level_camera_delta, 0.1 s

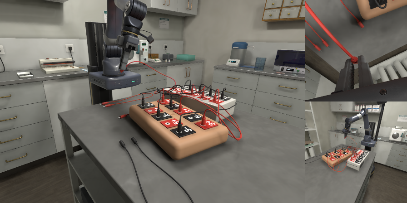R -122 107 718, -25 96 -15, 44 -3 -90, 11. Base. Camera 1170, 1 34 94, 100 -2 0

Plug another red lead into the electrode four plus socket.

R531499467508501483490 B500500500
